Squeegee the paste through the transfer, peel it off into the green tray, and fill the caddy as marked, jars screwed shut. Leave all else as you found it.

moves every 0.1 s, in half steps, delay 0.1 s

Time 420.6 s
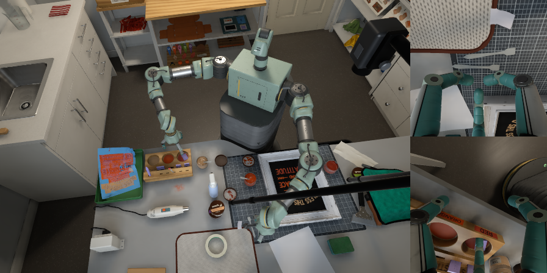C558 R434815433501600499600499510116t500433647i558534647m447533647e413736498 L547811312500600500442500581020t500518633i516491632m484491632e594740363

R497504489m492500499
Rm490501499
Rm489501499
Rm489502499
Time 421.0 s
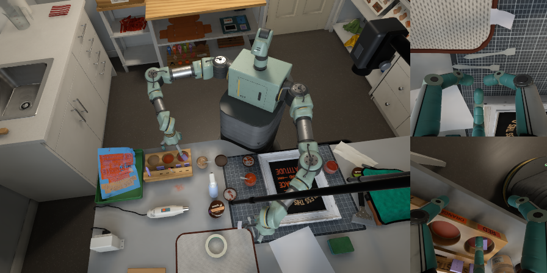C558 R433815431501600499600499510116t500433647i558534647m446533647e414736497 L547812312500600500442500581020t500518633i516491632m484491632e594740363

Rm489502498
Rm489503498
Rm489504498
R504502498
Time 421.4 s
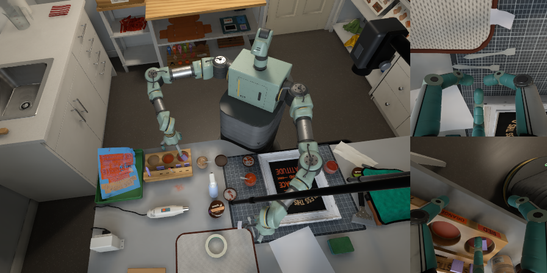C558 R433815431501600499600499510117t500433647i558534647m444532647e414736497 L547812312500600500442500581020t500518633i516491632m484491632e594740363

hold
R501498501m489505498
R497496506
R499496504m490507498
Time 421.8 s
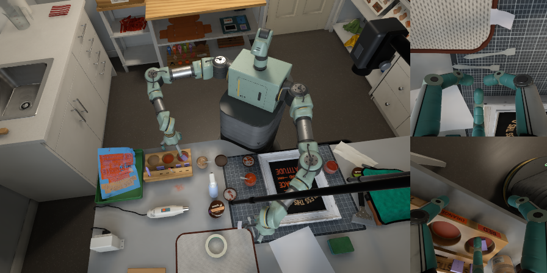C558 R432815432501600500600499509118t500433647i558534647m441531647e414736497 L547812312500600500442500581020t500518633i516491632m484491632e594740363

hold
R503496497m493505498
R504496496m494505498
Rm495505498
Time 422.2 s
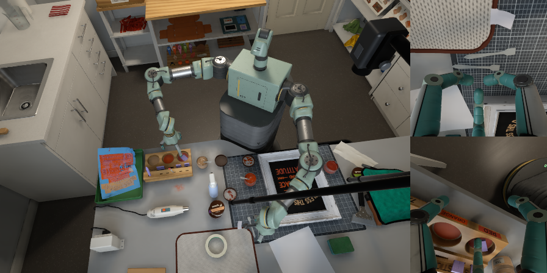C558 R432815432500600500600500509120t500433647i558534647m439533647e414735497 L547811312500600500442500581020t500518633i516491632m484491632e594740363

Rm495505498
Rm495505498
Rm495505498
Rm495505498
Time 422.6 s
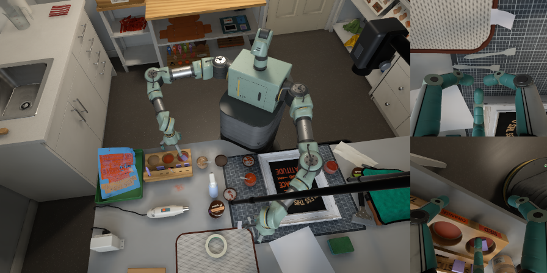C558 R432814431500600500600500509119t500433647i558534647m440534647e414735497 L547812312500600500442500581020t500518633i516491632m484491632e594740363

hold
R504496501m496505498
R506492500
R506488500
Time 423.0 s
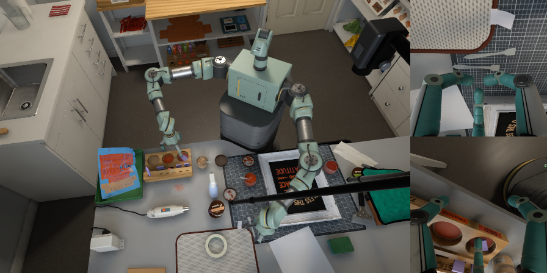C558 R432814431500600500600500509119t500433647i558534647m440534646e414735497 L547812312500600500442500581020t500518633i516491632m484491632e594740363

R506486497
R506484497m497504499
R507484495
R508484497m497503500
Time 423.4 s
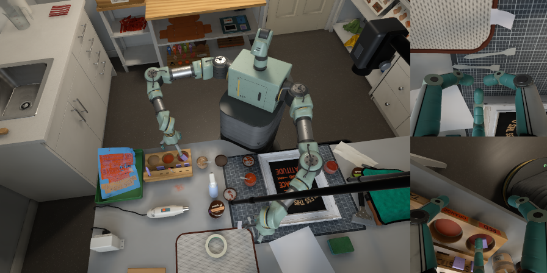C558 R432813431500600501600500509119t500433647i558534647m441534646e414734496 L547812312500600500442500581020t500518633i516491632m484491632e594740363

R508484497
R510484495
R511484494
R511484494m495504499
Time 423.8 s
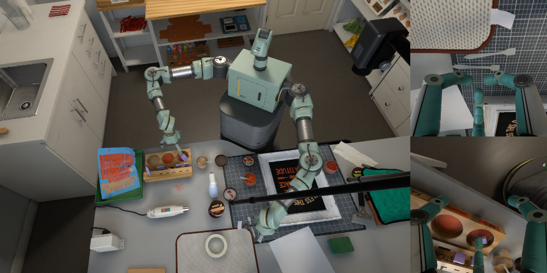C558 R433810430500600500600500509118t500433647i558534647m443533647e414733496 L547812312500600500442500581020t500518633i516491632m484491632e594740363

R511486494
R508490494
Rm493505498
hold
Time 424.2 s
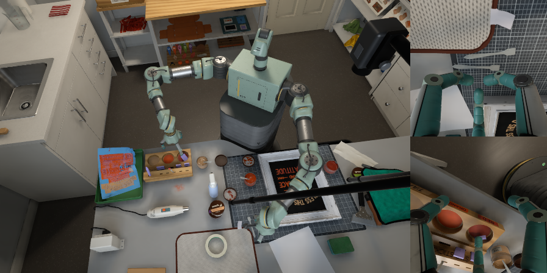C558 R434808429500600500600500509117t500433647i558534647m444532647e414732495 L547812312500600500442500581020t500518633i516491632m484491632e594740363

Rm492506498
Rm491506498
R506498500
R508494497
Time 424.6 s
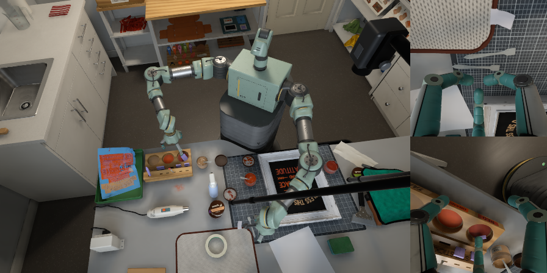C558 R434808429500600500600500509117t500433647i558534647m444533647e414732495 L547812312500600500442500581020t500518633i516491632m484491632e594740363

R511492494m490507498
R512490492
R511488491m501499500
R510488492m506496501
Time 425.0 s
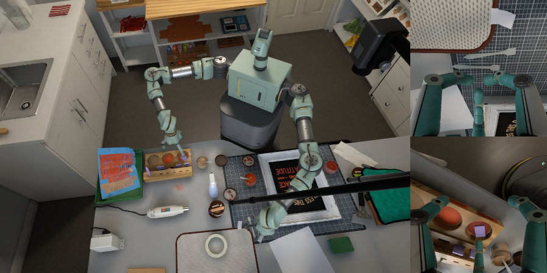C558 R436807428500600500600500510124t500433647i558534647m435539645e414732493 L547812312500600501442500581020t500518633i516491632m484491632e594740363

R512490492m506495501
R512490492
R512492492
R511492491
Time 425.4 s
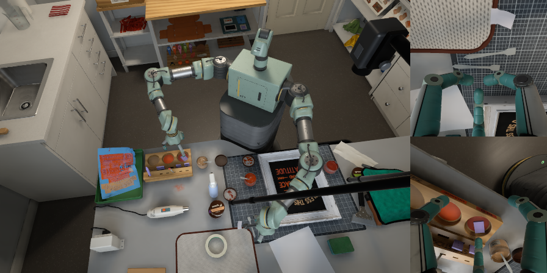C558 R438806426500600500600500510119t500433647i558534647m441534646e415731491 L547812312500600500442500581020t500518633i516491632m484491632e594740363

R510494492
hold
hold
hold
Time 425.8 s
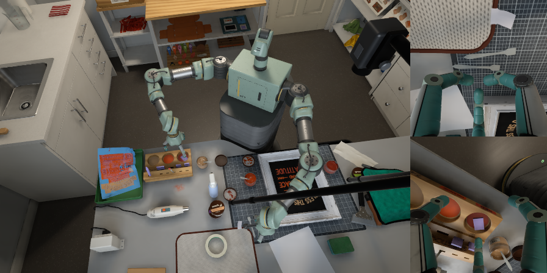C558 R439805425500600501600500510119t500433647i558534647m441534646e415731489 L547812312500600501442500581020t500518633i516491632m484491632e594740363

R492494512510500512500
R483490522522500523500
R477488528531500534500
R477488528533500532500
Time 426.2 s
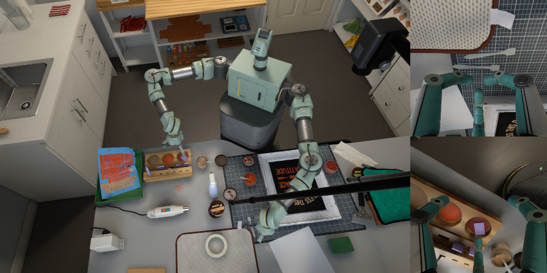C558 R437804427492599509599508510119t500433647i558534647m441534646e416729487 L547812312500600500442500581020t500518633i516491632m484491632e594740363

R483496525527500527500
R487504518518500519500
R493514510
R497518506
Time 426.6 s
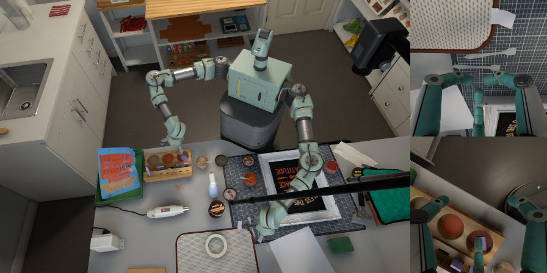C558 R433804432476594523597521512119t500433647i558534647m441534646e419724479 L547812312500600501442500581020t500518633i516491632m484491632e594740363

R502522504
R500522503
R501516501
hold
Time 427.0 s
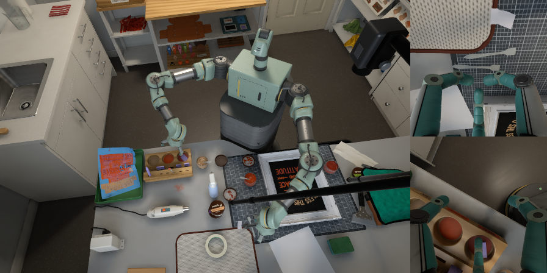C558 R433808432476594524597522512119t500433647i558534647m441534646e419726477 L547812312500600501442500581020t500518633i516491632m484491632e594740363

hold
hold
R501498499
R503498497
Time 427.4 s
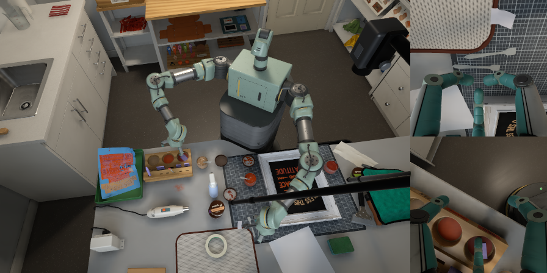C558 R433809432476594524597522512118t500433647i558534647m442533646e419727477 L547812312500600501442500581020t500518633i516491632m484491632e594740363

R504498496
R504498496m500501501
hold
R501498499
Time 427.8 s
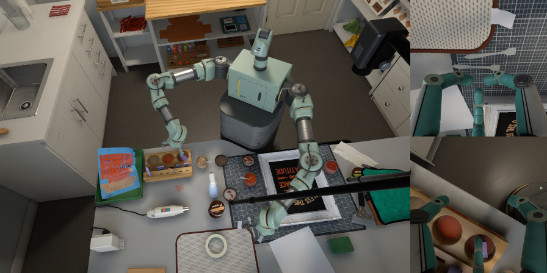C558 R433809431476594524597522512118t500433647i558534647m443533647e420727476 L547812312500600501442500581020t500518633i516491632m484491632e594740363

hold
R501498501
Rm498501499
Rm497501499
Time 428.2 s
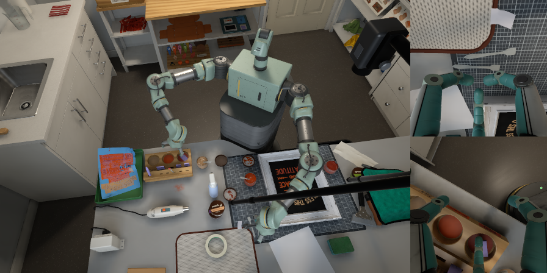C558 R433809430476594524597522512117t500433647i558534647m443533647e420727476 L547812312500600501442500581020t500518633i516491632m484491632e594740363

R500496503
R499496504m498501499
Rm498501499
R501496501m499500500
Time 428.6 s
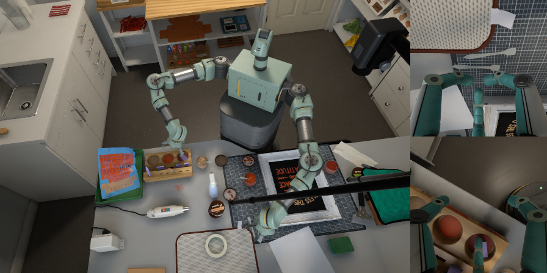C558 R433809431476594524597522512119t500433647i558534647m441534646e420727476 L547812312500600501442500581020t500518633i516491632m484491632e594740363

Rm501500500
R503496497
Rm501500500
hold
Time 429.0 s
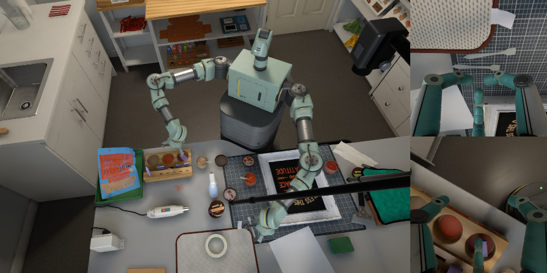C558 R433809430476594524597522512119t500433647i558534647m442534646e420727476 L547812312500600501442500581020t500518633i516491632m484491632e594740363

hold
R501498501
R503500500
hold
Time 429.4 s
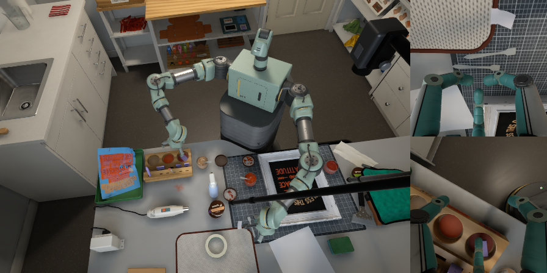C558 R434809430476594524597522512118t500433647i558534647m442534646e420727476 L547812312500600501442500581020t500518633i516491632m484491632e594740363

R503500500
hold
hold
R499504504493500493500m498501500
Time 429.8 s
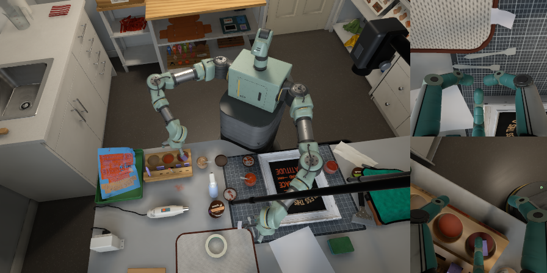C558 R434809430476594524597522512117t500433647i558534647m443533646e420727475 L547812312500600501442500581020t500518633i516491632m484491632e594740363

R496508507485500484500e482512543
R493512510479500478500m497502500
R493512510478500477500
R495512509476500476500m497502500
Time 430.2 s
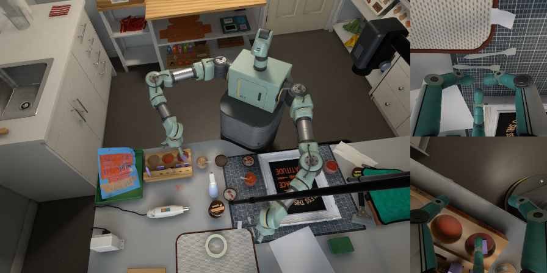C558 R433811430485598515599514510118t500433647i558534647m443533647e418728482 L547812312500600501442500581020t500518633i516491632m484491632e594740363

R496510504476500476500m497502500
R499508504478500477500
R500504503479500481500
R500500503482500484500m497502499
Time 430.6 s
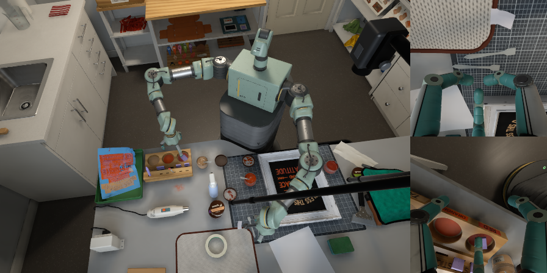C558 R433813431500600501600500509118t500433647i558534647m442533647e414734494 L547812312500600500442500581020t500518633i516491632m484491632e594740363

R503496500485500487500
R504490498
R506488497496500496500
hold
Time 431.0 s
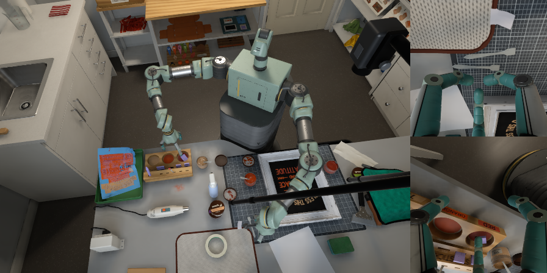C558 R433813431507600493599494510117t500433647i558534647m443533647e413736501 L547812312500600500442500581020t500518633i516491632m484491632e594740363

Rm496503498
R503496500m495503498
Rm495504498
hold
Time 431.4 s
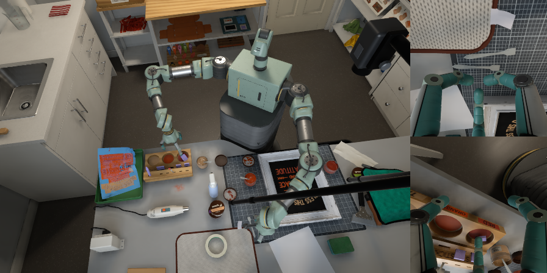C558 R433812430507599493599493510118t500433647i558534647m443533646e413736501 L547812312500600501442500581020t500518633i516491632m484491632e594740363

Rm495503499
Rm495503499
R504496501
R506492500503500503500m494503499
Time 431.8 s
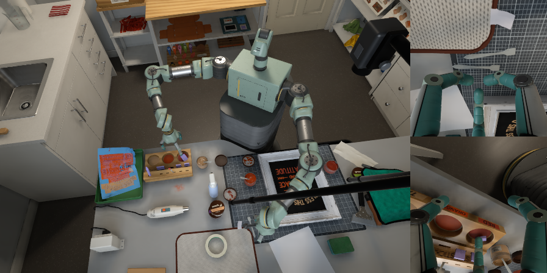C558 R433812430507599493599493510118t500433647i558534647m443533646e413736501 L547812312500600500442500581020t500518633i516491632m484491632e594740363

R507488498504500504500
R507488495504500504500m495504500
R507488495504500504500
R508488494504500504500m494505499
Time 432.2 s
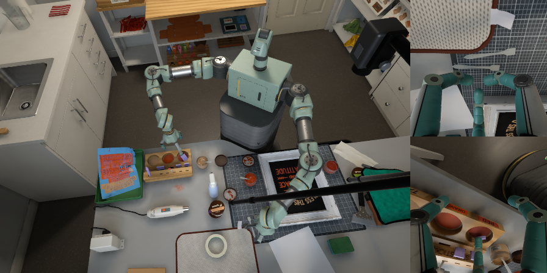C558 R434810430506600494599495509117t500433647i558534647m443532647e413735500 L547812312500600500442500581020t500518633i516491632m484491632e594740363

R508488494504500504500
R508488494504500504500m499501500
R507488495504500504500m503498501
R508486494503500506500m504497501
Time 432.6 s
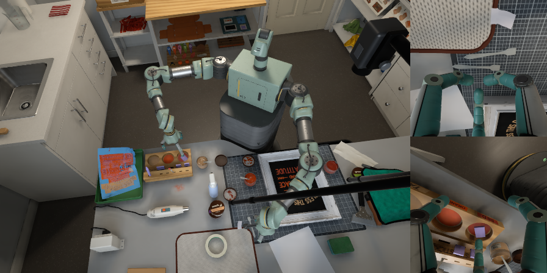C558 R435808429504600497600497509122t500433647i558534647m438536646e414733497 L547812312500600501442500581020t500518633i516491632m484491632e594740363

R508486494503500506500
R508488494504500504500
R507492495504500504500m501499500
R504494498
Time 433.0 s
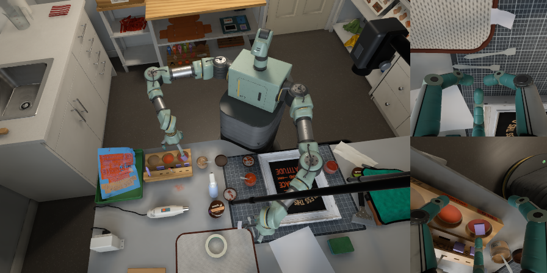C558 R436807427501600499600499509119t500433647i558534647m441534647e414732494 L547812312500600500442500581020t500518633i516491632m484491632e594740363

hold
hold
R500498503501500501500
R492498512509500508500
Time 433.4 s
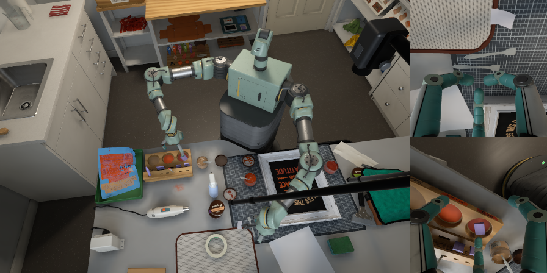C558 R436806427500600500600500509119t500433647i558534647m442534647e415731492 L547812312500600501442500581020t500518633i516491632m484491632e594740363

R484498521516500518500
R480498528522500523500
R483502525521500522500
R487508518513500515500
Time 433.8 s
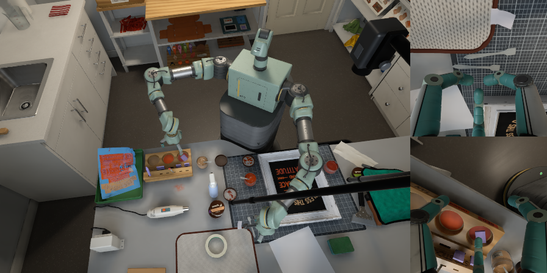C558 R433806431490599510599509510119t500433647i558534647m442534647e415729489 L547812312500600501442500581020t500518633i516491632m484491632e594740363

R493516510
R499520504
R502522504
R501514501
